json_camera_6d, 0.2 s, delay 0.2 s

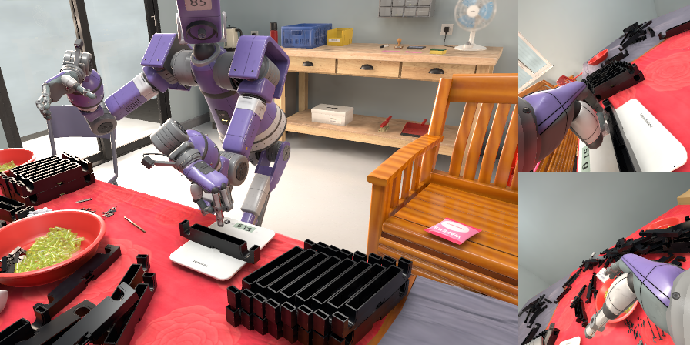R -490 -183 1055, 64 60 -48, -75 37 -55, 96, tips 15 -12 123, 21 106 124, 4 106 125, -13 107 122. L -98 108 929, 18 95 25, -80 -1 60, 0, tips 20 -44 92, 16 -60 127, 6 -43 83, -10 -40 67. Camera 557, -3 -92 -40
{"right": {"position": [-0.490, -0.183, 1.055], "rotation": [0.154, -0.713, -0.684, -0.750, 0.366, -0.551], "gripper": 0.096, "thumb": [0.015, -0.012, 0.123], "index": [0.021, 0.106, 0.124], "middle": [0.004, 0.106, 0.125], "ring": [-0.013, 0.107, 0.122]}, "left": {"position": [-0.098, 0.108, 0.929], "rotation": [-0.575, 0.313, -0.756, -0.797, -0.006, 0.604], "gripper": 0.000, "thumb": [0.020, -0.044, 0.092], "index": [0.016, -0.060, 0.127], "middle": [0.006, -0.043, 0.083], "ring": [-0.010, -0.040, 0.067]}}

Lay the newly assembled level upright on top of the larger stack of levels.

{"right": {"position": [-0.490, -0.183, 1.055], "rotation": [0.154, -0.713, -0.684, -0.750, 0.366, -0.551], "gripper": 0.096, "thumb": [0.015, -0.012, 0.123], "index": [0.021, 0.106, 0.124], "middle": [0.004, 0.106, 0.125], "ring": [-0.013, 0.107, 0.122]}, "left": {"position": [-0.098, 0.108, 0.930], "rotation": [-0.575, 0.313, -0.756, -0.797, -0.006, 0.604], "gripper": 0.096, "thumb": [0.015, 0.012, 0.124], "index": [0.024, -0.106, 0.124], "middle": [0.006, -0.105, 0.125], "ring": [-0.010, -0.040, 0.067]}}
